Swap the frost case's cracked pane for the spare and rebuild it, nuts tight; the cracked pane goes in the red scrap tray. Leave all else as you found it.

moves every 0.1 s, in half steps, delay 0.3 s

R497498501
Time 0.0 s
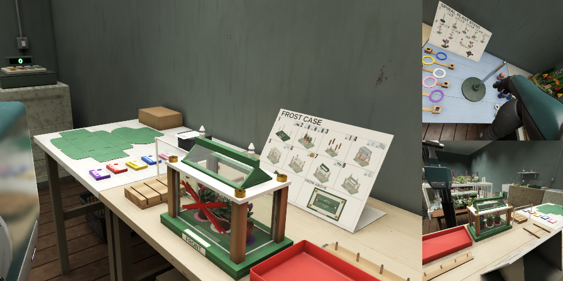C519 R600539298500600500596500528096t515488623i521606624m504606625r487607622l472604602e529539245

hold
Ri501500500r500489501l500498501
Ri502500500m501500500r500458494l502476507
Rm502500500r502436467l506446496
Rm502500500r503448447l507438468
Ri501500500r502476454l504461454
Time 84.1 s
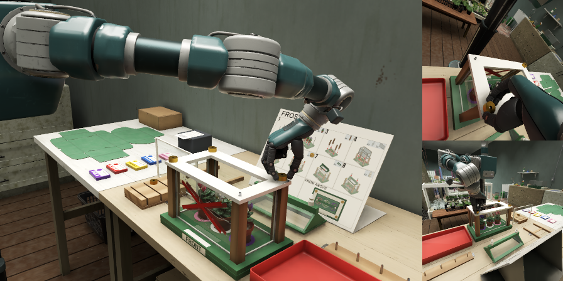C519 R544593458500600501400500493019t516530624i524563625m506564625r490540561l479540555e514522405

R496496501499384497500l500501498e501462517
R496496501498384499500t498511497l500501498
R496498501498386499500r499501498e499462489
R496498499500386500500
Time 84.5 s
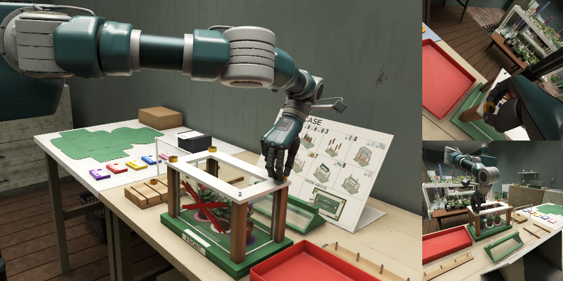C519 R544593458500600501440501420018t516530624i523563625m506564625r490541558l479541553e514519416

R496498499500386500500
R496498499499386497500i500495499r500502499e498484442
R498496499499386497500
R498496499500386500500
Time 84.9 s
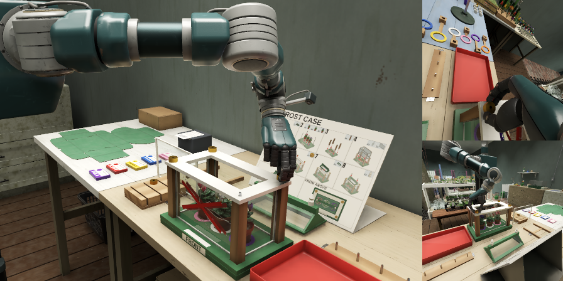C519 R544593458499600500522500402018t516530624i523563625m506564625r490542556l478541551e515511413

R498498499500388500500
R498498499500388500500e477508393
R498498499500386500500e467522384
R499498497500386500500
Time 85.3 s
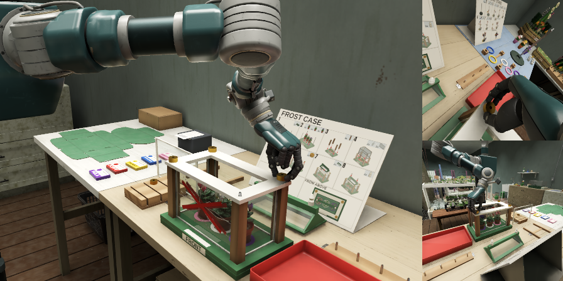C519 R543593458499600500588500453018t515530624i524562625m506564625r490543556l478541551e514507399

R499498497501398498500
R499498497503412499500
R499498497502422501500t498510497i499496499
R500498500502450501500t499504499i499498499m500498499
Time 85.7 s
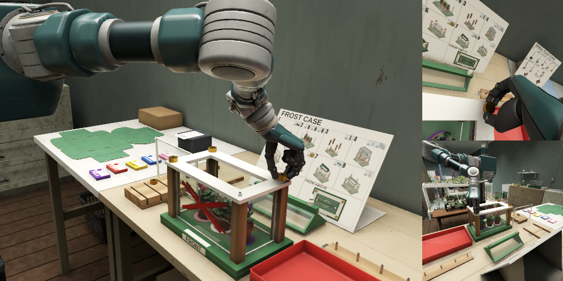C519 R543593458499600499594501535018t516530624i524562625m507564625r490543556l478541551e507509377

R500498500t500499500i500500499m500499500
R498498499502526501500t500499500i500501500m500501500e501514498
R498496499502564501500t500498500i500502500m500502500
R498496499502586501500t500498500i500502501m500503500
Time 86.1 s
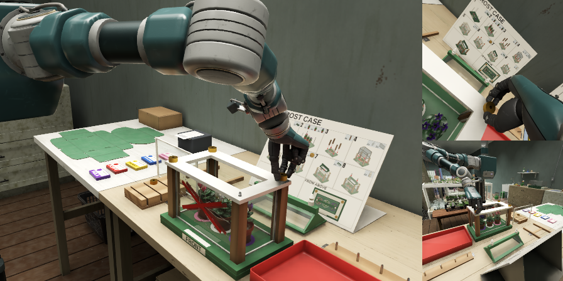C519 R543593458500600499567500574019t516530624i524563625m507564625r490543556l478541551e503509369

R499496502500600500500t500496500i500503500m500504500
R497498501500610500500i500503500
R497498503500614500500t500497500
R495498503500616500500t500499500i500502500m500501500r500499502l500499502
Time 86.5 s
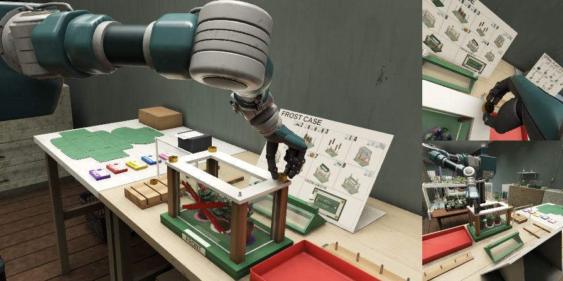C519 R543592458499600500594501533024t515527624i524565625m507567625r490543556l478541551e505512372

R494500500500616500500i500502500r500498506l500499503
R494500500499614502500r500498504
R494500500499614502500i499501500r500497504l501499505
R494500500499614502500r500498504e507504580
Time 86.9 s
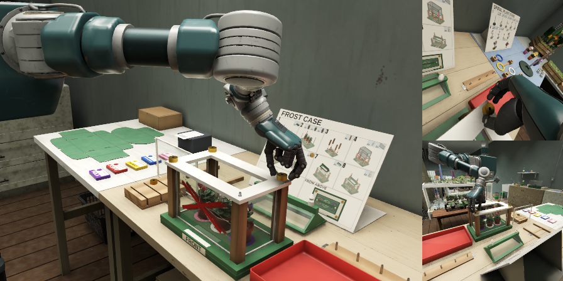C519 R544592458500600501587500451030t515524624i524568625m507569625r490543557l478541552e512514390

R496500501499614502500l501499504e504482577
R497496501500614500500l500500502e500478563
R496496501502614501500r500500502l500500502e499494546
R496498501502614501500
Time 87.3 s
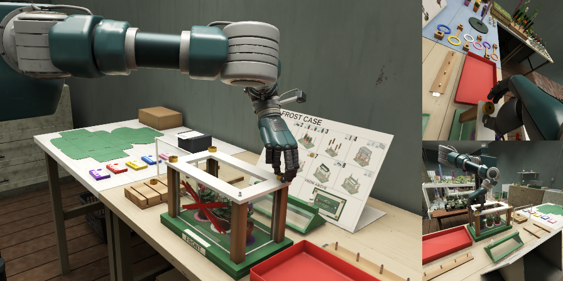C519 R543593458500600500520500402031t515524624i524570625m507569625r490539563l479539557e515517407

R496500499502614501500r500501501
R496500499500614500500r500501501
R496498499500612500500
R496498499502612501500
